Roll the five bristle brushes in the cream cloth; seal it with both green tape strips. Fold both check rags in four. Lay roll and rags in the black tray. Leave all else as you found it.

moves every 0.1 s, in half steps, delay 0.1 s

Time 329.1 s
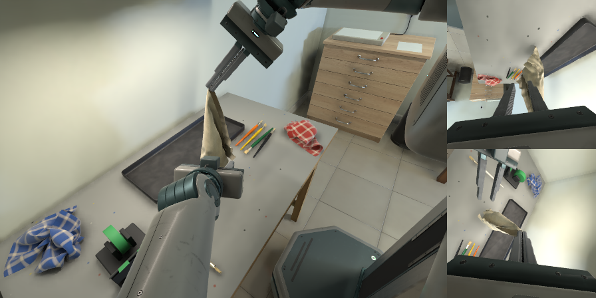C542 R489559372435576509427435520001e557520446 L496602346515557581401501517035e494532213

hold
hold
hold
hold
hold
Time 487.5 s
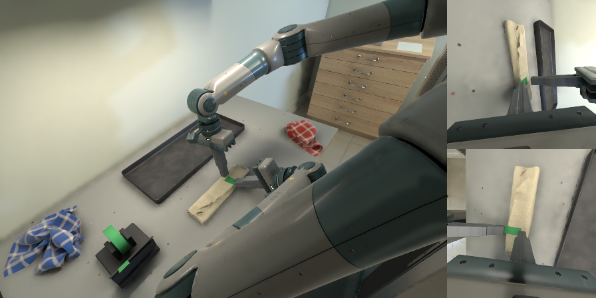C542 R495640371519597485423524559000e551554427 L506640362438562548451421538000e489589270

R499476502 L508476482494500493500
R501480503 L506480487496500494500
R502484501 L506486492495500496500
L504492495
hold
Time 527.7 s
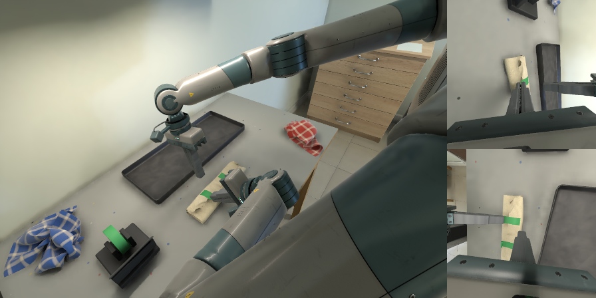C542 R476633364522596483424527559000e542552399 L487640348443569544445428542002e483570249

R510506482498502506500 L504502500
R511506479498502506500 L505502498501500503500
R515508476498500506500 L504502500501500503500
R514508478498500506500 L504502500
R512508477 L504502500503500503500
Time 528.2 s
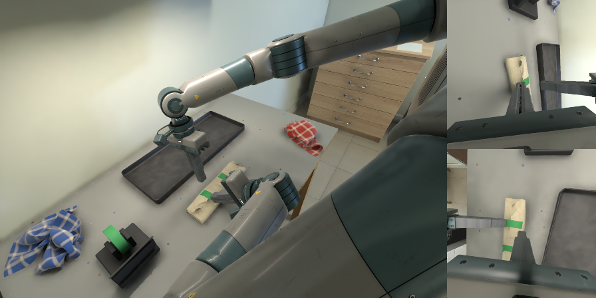C542 R477635360519597482423526559000e543554403 L487640348442568544446427542002e484571249

R510508476498500504500 L505504498
R510510476498500504500 L505504498503500503500
R509512478
R508516482 L504502500501500503500
R508518486 L504502500501500503500
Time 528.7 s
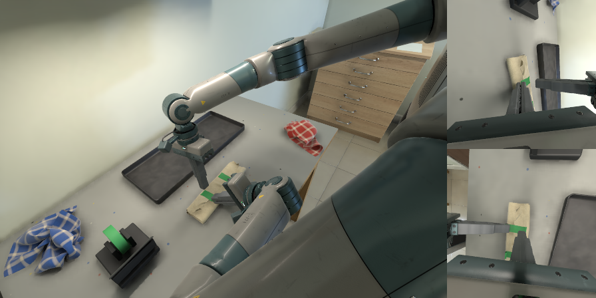C542 R479637355516597481422524558000e544557404 L487641347441566546447425540002e485572248

R507520490 L503504499503500503500
R505520493 L503504499
R504520495 L503502499503500503500
R503518497 L504500500
R503512499 L504500500
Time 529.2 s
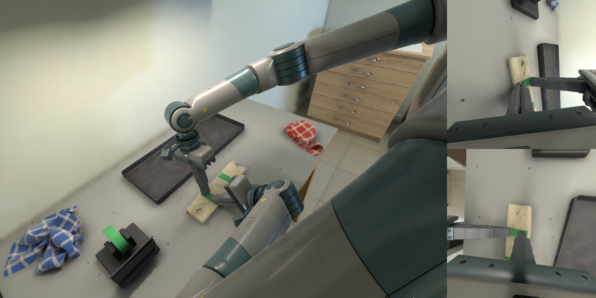C542 R480642353516597481422524558000e545559402 L488643347440565546449424539002e485573248

R504506500
hold
R504500502
hold
hold
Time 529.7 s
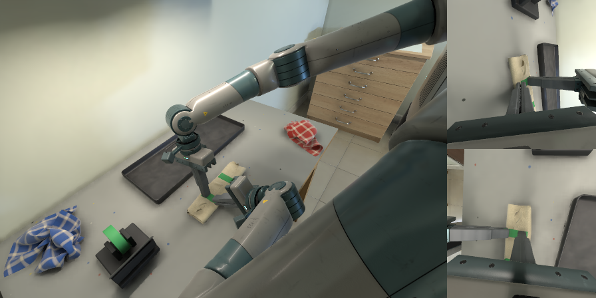C542 R480644353516597481422524558000e545560401 L488643347439564547449423539002e486574248

hold
hold
R502502501
hold
hold
R504504502
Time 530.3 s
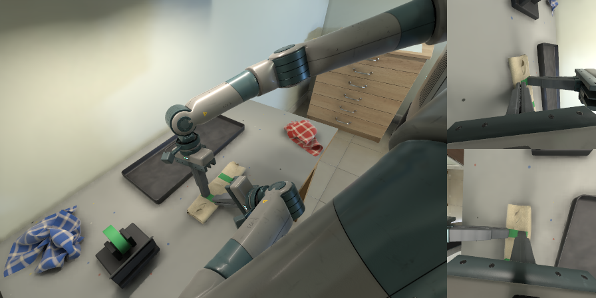C542 R480644353516597481423524558000e545560400 L488643347439564547449423539002e486574248

hold
hold
hold
R504500502
R504498502500500500500
R504492502
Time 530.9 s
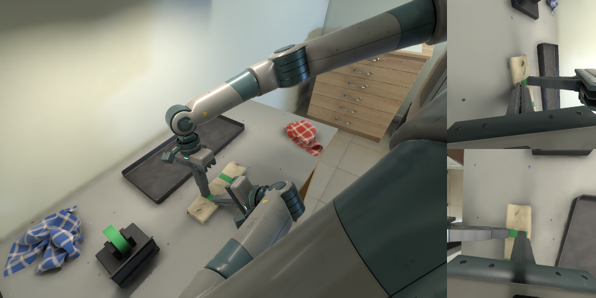C542 R480644353516597481422524558000e545560400 L488643347439564547449423539002e486574248

R507488499501500498500
R510482498
R511482494503500499500 L503500499
R515486491
R516494489
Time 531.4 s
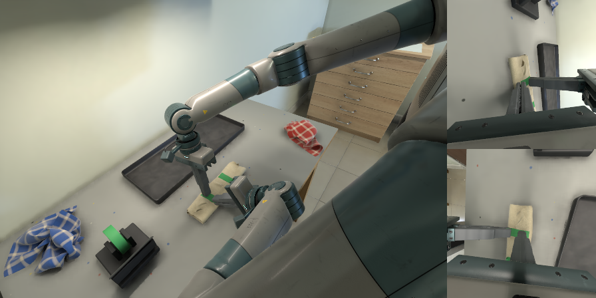C542 R481642352517597482423524559000e545559401 L488643347439564547449423539002e486574248

R516502489
R512508492
R511512494 L502500501
R508514497
R505512498
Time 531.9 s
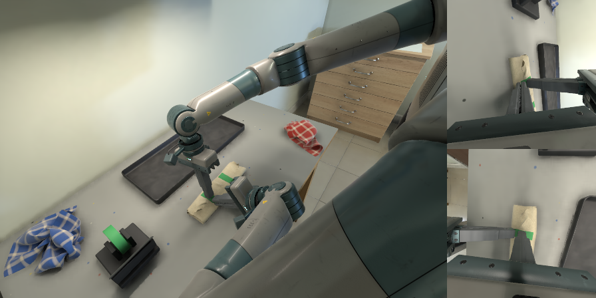C542 R483642350517597483423524559000e545560402 L488643347439564547449423539002e486574248

R503508499
R502504501
hold
R504500502
hold
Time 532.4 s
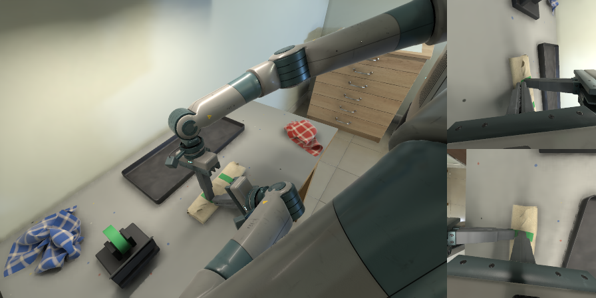C542 R483644350517597482423524559000e545561401 L488643347439564547449423539002e486574248

hold
hold
hold
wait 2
R504502502
hold
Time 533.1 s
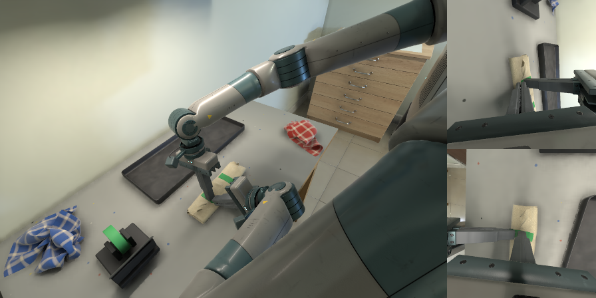C542 R483644350517597482423524559000e546561402 L488643347439564547449423539002e486574248

hold
hold
hold
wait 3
L502498501498500499514
L504496500498500499506
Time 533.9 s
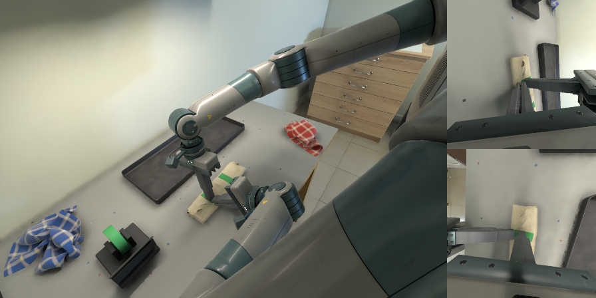C542 R483644350517597482423524559000e546561402 L488643347439564547449423539002e486574248

L505496498497500497495
L508498497495500496500
L509500495494500493500
L511502494494500493500
L512502492
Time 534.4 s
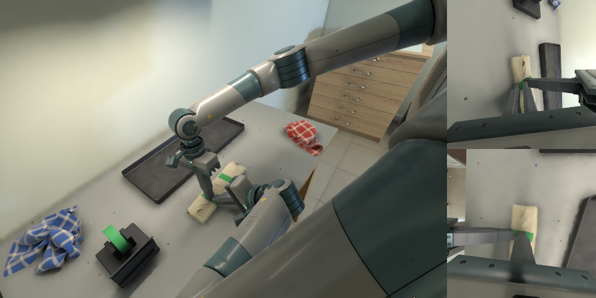C542 R483644350517597482423524559000e546561402 L489643346441567545447426541009e485573248

L513502490497500497500
L513502490498500499505
L513500490
L512500492500500500497e498498499
L512498492
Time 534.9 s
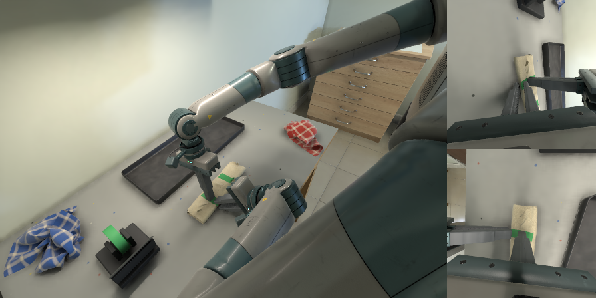C542 R483644350517597482423524559000e546561402 L491644345443569544445428542014e486573247

L512498492
L512498492
L512498492
L511498496
L508498497
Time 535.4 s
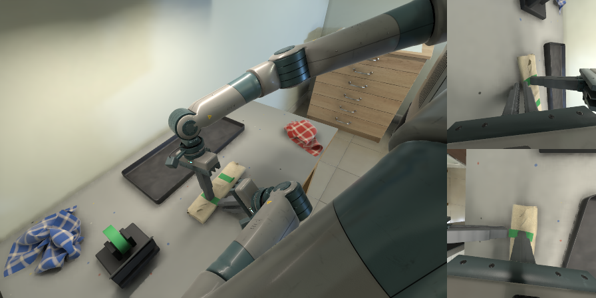C542 R483644350517597482423524559000e546561402 L493644343443569544445428542011e486573247

hold
hold
hold
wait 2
R504496502 L503494499500500500503
R503488503 L504490500
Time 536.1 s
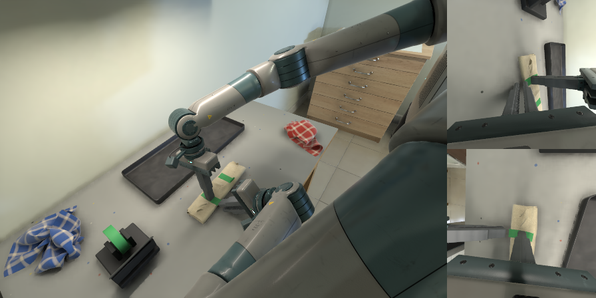C542 R483644350517597482423524559000e546561402 L494644342443569544445428542011e486574247

R507474509 L504482500500500500495
R510464517502500501500 L504476502500500500493
R518464529504500500500 L499472502
R526472540506500501500 L496472505499500502495
R533482545 L492476509
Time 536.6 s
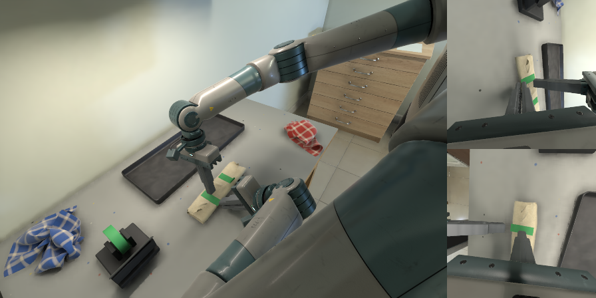C542 R485639354517597484423523559000e546559407 L494640342443570544445428542000e486572246

R537490546506500502500 L487480514
R537496544 L481486518
R538498543504500502500 L479492519
R539500541504500502500 L479496517
R539502536 L481498518
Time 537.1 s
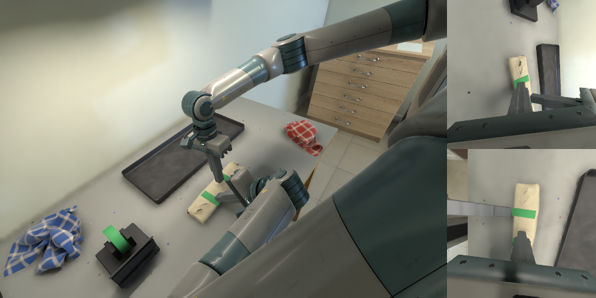C542 R492638363515598488422519560000e550558420 L490637346443569544445428543000e484571248

R531502529504500502500 L486498513
R524500521 L489498510
Le493492506
hold
hold
